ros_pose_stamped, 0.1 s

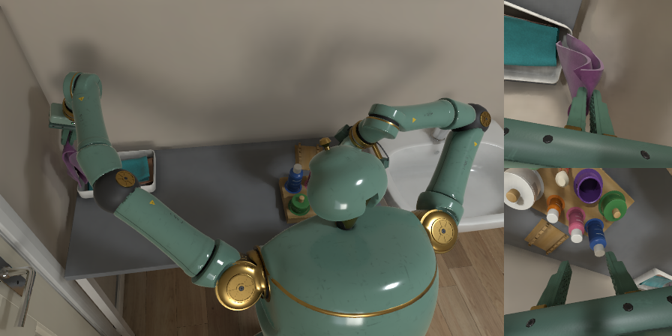R 408 -99 221, 32 26 -91, -64 77 0, 48. L 639 592 213, 13 45 -89, -4 89 44, 7. Base. Camera -149 337 996, 58 -21 -79, -27 -96 6
right_pose: {position: {x: 0.4084, y: -0.0990, z: 0.2213}, orientation: {x: -0.334, y: 0.919, z: 0.071, w: 0.199}}
right_gripper: {position: 0.0483}
left_pose: {position: {x: 0.6387, y: 0.5920, z: 0.2128}, orientation: {x: -0.007, y: 0.971, z: 0.230, w: 0.068}}
left_gripper: {position: 0.0071}
base: {forward: 0.0000, left: 0.0000, turn_left: 0.000}

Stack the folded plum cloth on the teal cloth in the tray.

right_pose: {position: {x: 0.4083, y: -0.0990, z: 0.2214}, orientation: {x: -0.334, y: 0.919, z: 0.071, w: 0.199}}
left_pose: {position: {x: 0.6383, y: 0.5819, z: 0.2060}, orientation: {x: -0.012, y: 0.971, z: 0.229, w: 0.071}}
left_gripper: {position: 0.0076}
